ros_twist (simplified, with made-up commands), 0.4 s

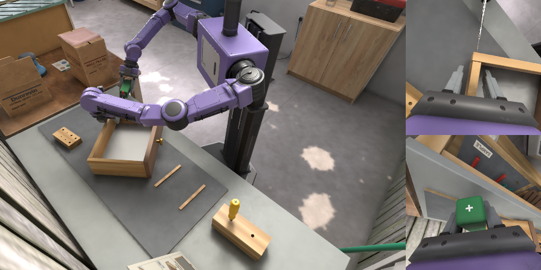R 491 -273 814, 39 46 -80, -90 39 -21, 46. L 589 -37 836, -17 -39 -91, -92 40 0, 45. Base. Camera 503 852 1624, -26 -62 -74, -94 35 4

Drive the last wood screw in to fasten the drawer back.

right_twist: {linear: {x: 0.001, y: 0.001, z: 0.001}, angular: {x: 0.00, y: 0.00, z: 0.00}}
right_gripper: {position: 0.036}
left_twist: {linear: {x: 0.001, y: 0.000, z: 0.001}, angular: {x: 0.00, y: 0.00, z: 0.00}}
left_gripper: {position: 0.000}
cmd_vel: {linear: {x: 0.000, y: 0.000}, angular: {z: 0.000}}
